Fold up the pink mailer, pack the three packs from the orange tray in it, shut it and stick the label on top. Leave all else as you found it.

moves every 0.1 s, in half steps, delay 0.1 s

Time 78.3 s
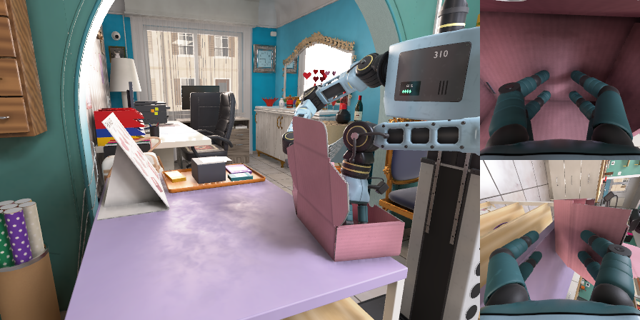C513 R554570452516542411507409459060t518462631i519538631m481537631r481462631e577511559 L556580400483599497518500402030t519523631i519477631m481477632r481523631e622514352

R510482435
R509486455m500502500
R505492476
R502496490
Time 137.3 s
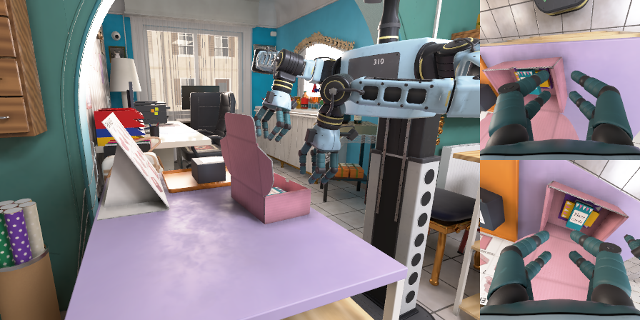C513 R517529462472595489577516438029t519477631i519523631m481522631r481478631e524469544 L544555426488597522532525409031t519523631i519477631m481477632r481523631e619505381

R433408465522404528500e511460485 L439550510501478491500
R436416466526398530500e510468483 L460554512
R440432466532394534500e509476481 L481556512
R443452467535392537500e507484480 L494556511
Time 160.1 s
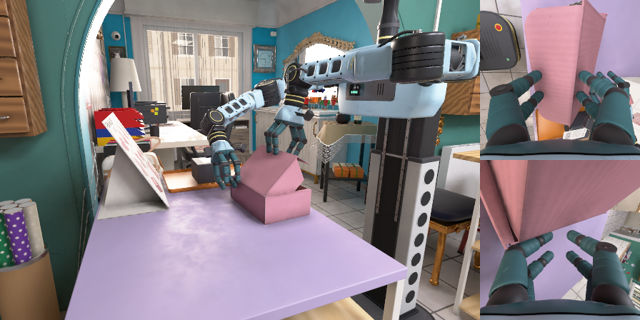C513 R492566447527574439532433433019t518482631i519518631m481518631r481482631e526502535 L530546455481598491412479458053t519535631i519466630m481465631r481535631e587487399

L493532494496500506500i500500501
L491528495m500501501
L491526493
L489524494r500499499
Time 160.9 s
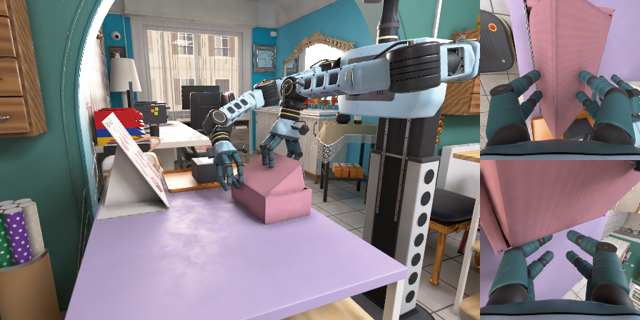C513 R493566447528574439533433433020t518482631i519518631m481518631r481482631e526502536 L526555453478597489413476458055t519535631i519464631m481463632r481535630e587491400

L503520501499500507500t500499501
L505518502497500508500t500498500i500504499r500497500
L508518503497500508500t500494500i500509499m500509499r500492500
R504500500 L510516502495500509500t500494499i500510499r500491500
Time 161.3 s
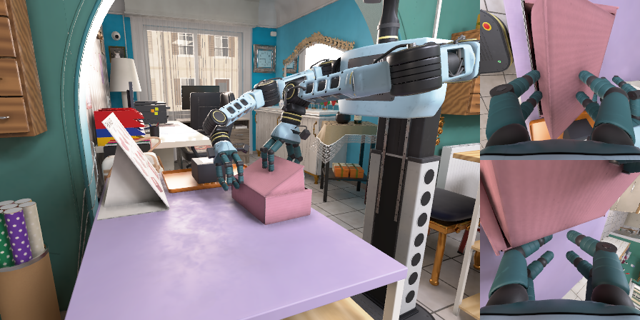C513 R493566447528574439533433433020t518482631i519518631m481518631r481482631e526502536 L527557453474596488414471459054t519534631i519464631m481464631r481534630e587492400

L512516504497500508500i500509499
L516510506501500497500t500496499i500505499m500505499r500494499
Rt501500500 L518504508508500484500t500498500i500502500m500502500r500496500
L516500506509500479500t500499500i500500499m500499500r500498500
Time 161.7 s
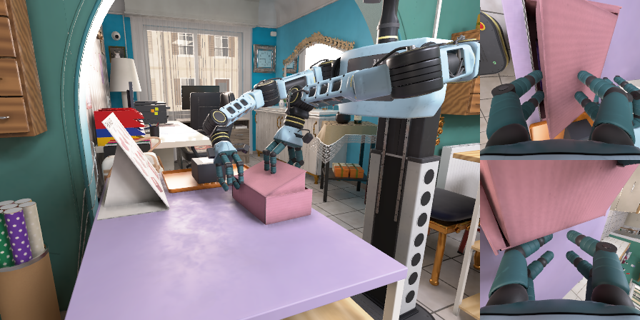C513 R493567447528574439532433433019t519482631i519518631m481518631r481482631e526502536 L529559454476596488413473458050t519533631i519467631m481467631r481533631e588493400

L510500504508500484500i500499500r500499500
Rt499500500 L508502503t500499500m500499500
Rt499500500 Lt500499500i500499500r500498500
Li500499500
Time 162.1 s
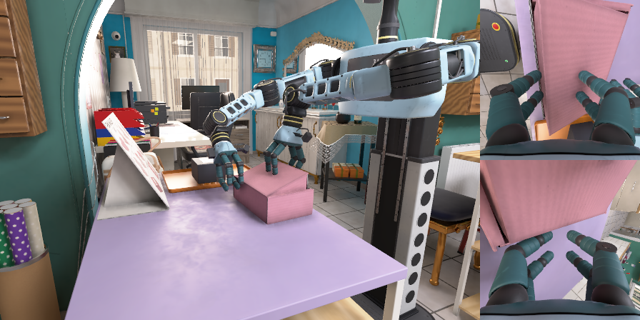C513 R493567447528574439532433433019t519482631i519518631m481518631r481482631e526502536 L530559454480598491412478457053t519535631i519466631m481465631r481534631e588493400

Lr500499500
Li500501500m500501500r500497500
L503500501t500498500i500502500m500502500r500496500
R498492510 L505498502501500493500t500497500i500503500m500503500r500495500
R483480531 L510496504509500479500m500502500r500496500
R465462558 L516496506515500468500
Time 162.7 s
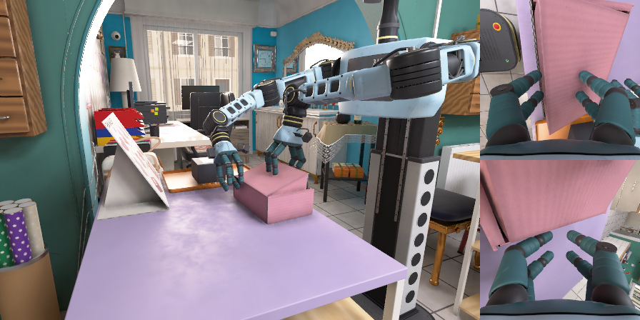C513 R492566448527574439532433433019t518482631i519518631m481518631r481482631e525502537 L530559454484598492411482457052t519534631i519466631m481466631r481534631e587493400

R455444584 L513500505518500464500
R452434598 L510506504517500467500i500501500m500501500r500498500
R461438603e488466566 L508512503514500470500t500499500r500499500
R476450603503510501500 L507516501510500476500e492510516
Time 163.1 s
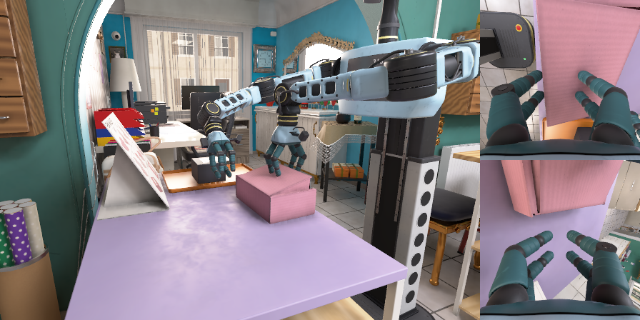C513 R484557461527574439532433433019t518482631i519518631m481518631r481482631e523497548 L532559455501600501410502456050t519534631i519467631m481467631r481533631e586495402

R495468604504536505500 L505518502508500484500t500501500i500499500e490510517
R515480609505566507500 L504516500506500489500r500500501e494506511
R532488619501590508500 L504514500503500492500r500501500
R542488628495602509500 L504510500
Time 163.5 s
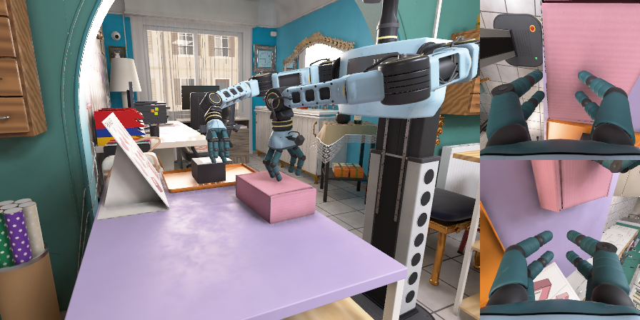C513 R482553479509577437517436425019t518482631i519518631m481518631r481482631e527489575 L532562455511599506411513457051t519534631i519467631m481467631r481534631e585496404

R549490627484602509500 Li500499500m500499500
R549492618477594507500
R548500615471586508500 L504494498i500499500
R540512618470580510500 L505474496
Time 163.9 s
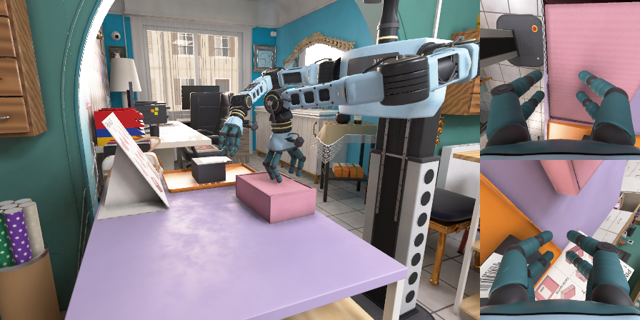C513 R488551504462570439473429435019t518482631i519518631m481518631r481482631e545486600 L533562456512599506411514457052t519535631i519466631m481466631r481535631e585497405

R536526624468574511500 L506454489501498502500m500499500
R534538629469564513500 L510442476503492503500
R531540615472550512500 L520444448510476509500
R522528573482530508500 L534450399521446519500
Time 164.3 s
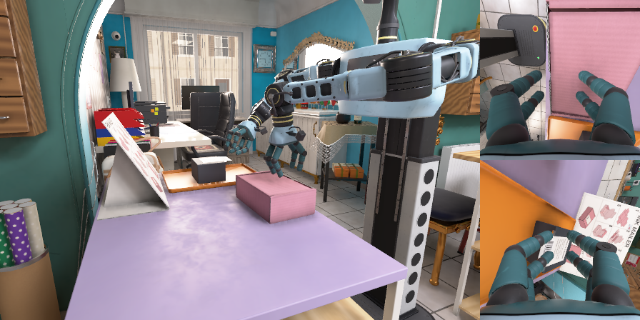C513 R492556523438557447459418460019t518482631i519518631m481518631r481482631e562486611 L534555454511599507412513455053t519535631i519466631m481466631r481534631e588494399

L548456359531420528500
L557464340535406533500e697498368
L552470359534416529500e684494406
L537482411521446519500e622490449
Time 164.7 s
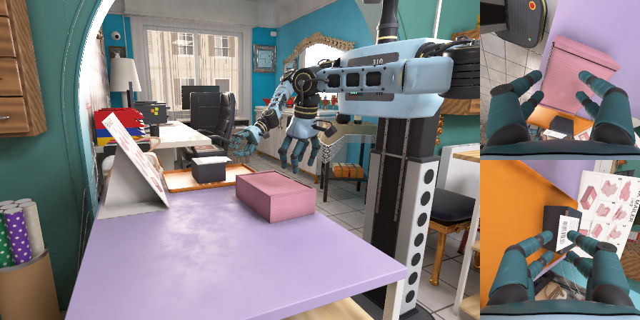C513 R494558529432553449457415469019t518482631i519518631m481518631r481482631e564486612 L542547429484595525442511419053t519535631i519466631m481466631r481534631e618493378

hold
hold
hold
hold
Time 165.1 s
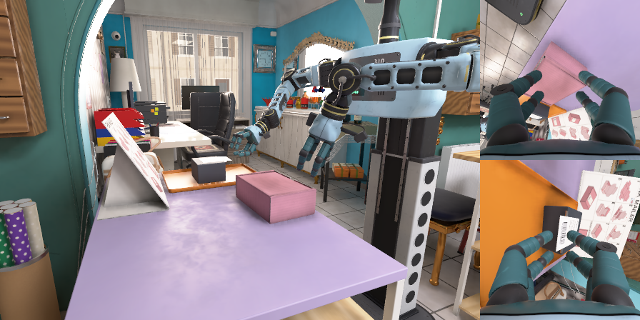C513 R494559530432553450457415469019t518482631i519518631m481518631r481482631e564486612 L543546424477594527451513414053t519535631i519466631m481466631r481534631e625492376

L504498498
hold
hold
L502498499
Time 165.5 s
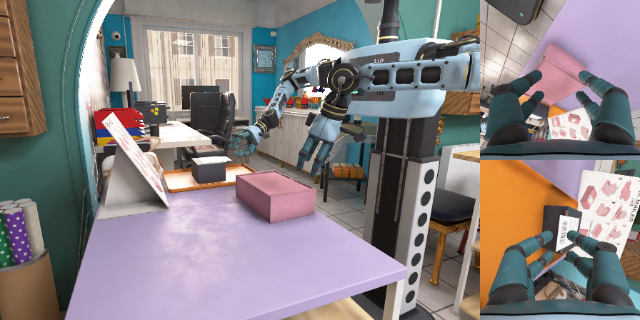C513 R494558530432553450457415469019t518482631i519518631m481518631r481482631e564486612 L544546424477594527451513414053t519535631i519466631m481466631r481534631e625492376

hold
hold
R504498498
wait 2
R484510487
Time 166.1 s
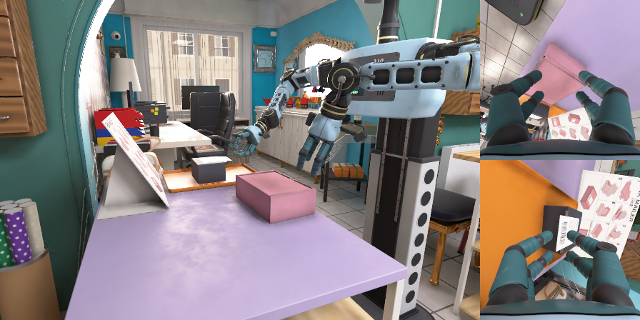C513 R494558530432553450457415469019t518482631i519518631m481518631r481482631e564486612 L544546424477594527451513414053t519535631i519466631m481466631r481534631e625492376

R468520474
R459526469 L502500499
R464524472
R474520480
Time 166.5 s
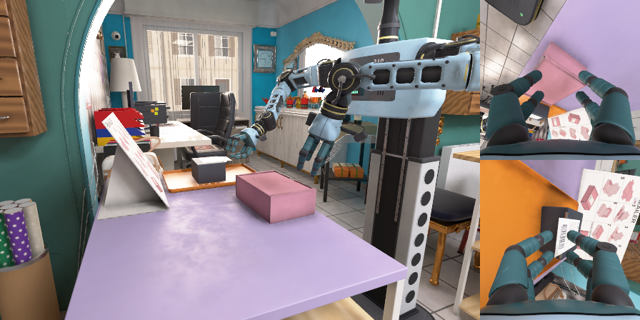C513 R489562526432553450457415469019t518482631i519518631m481518631r481482631e556488608 L544546424477594527451513414053t519535631i519466631m481466631r481534631e625492376

R483512485
R492506492
hold
R500500500
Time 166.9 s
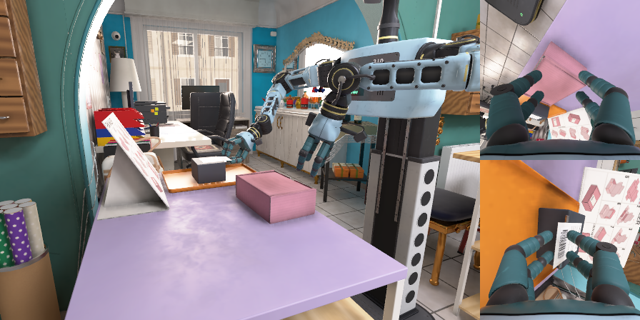C513 R486564523432553450457415469019t518482631i519518631m481518631r481482631e552489605 L544546424477594527451513414053t519535631i519466631m481466631r481534631e625492376

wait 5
R501500502
hold
hold
hold
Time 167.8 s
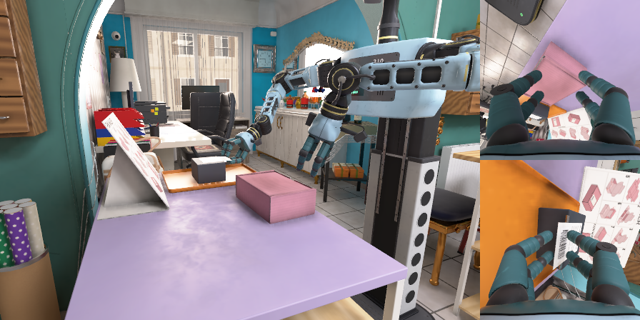C513 R485564524432553450457415469019t518482631i519518631m481518631r481482631e552489605 L544546424477594527451513414053t519535631i519466631m481466631r481534631e625492376

Rt500505500i500495500m500496500r500506500
hold
Rt500505500i500495500m500496500
Rt500505500i500495500m500496500r500506500
Rt500505500i500495500m500496500r500506500
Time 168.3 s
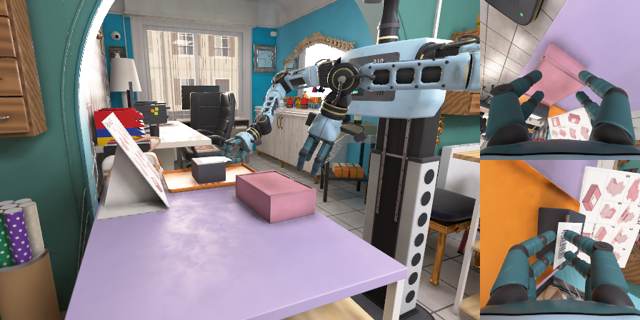C513 R485564524432553450457415469007t518489631i519512631m481513631r481489631e552489605 L544546424477594527451513414053t519535631i519466631m481466631r481534631e625492376

Rt500505500i500495500m500496500r500506500
Rt500505500i500495500m500496500r500506500
Rt500505500i500495500m500496500
Rt500501500i500500499m500495500
